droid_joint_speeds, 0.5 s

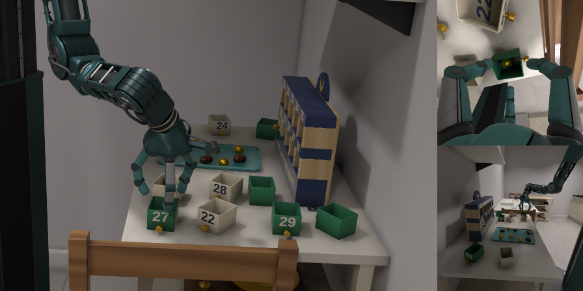R joints 23 14 83 42 -101 94, 440 -69 75, -5 5 -100, -32 -95 -3, 68, tips 0 -43 152, 36 21 153, -36 21 153. Torso joints 845. Base. Camera 1025 -971 583, -43 83 -35, 87 48 7

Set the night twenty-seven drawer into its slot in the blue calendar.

[0.18, 0.18, -0.31, 0.16, 0.09, 0.25, 0.50, 0.000, 0.000, 0.000, 0.000, 0.000, 0.000, 0.000, 0.000, 0.000, 0.000, 0.000, 0.000, 0.000]
